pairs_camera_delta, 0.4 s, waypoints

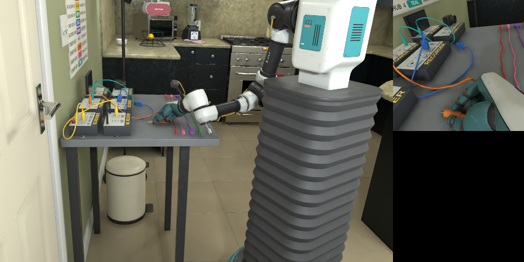R -170 -43 1477, -76 64 12, -15 -35 93, 0, tips 17 36 125, 18 56 126, 7 44 70, -10 40 62, -21 39 56. Base. Camera 1338, 6 -94 -34

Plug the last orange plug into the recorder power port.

position x=+0 y=-4 z=-2 rotation rx=+0.0 ry=+0.0 rz=-0.3 thumb thumb_x=+0 thumb_y=+15 thumb_z=-5 index index_x=+1 index_y=-15 index_z=-5 middle middle_x=+0 middle_y=+0 middle_z=-4 ring ring_x=+0 ring_y=+0 ring_z=-3 little little_x=+0 little_y=+0 little_z=-2 | base forward=+0 left=+0 turn_left=+0.0
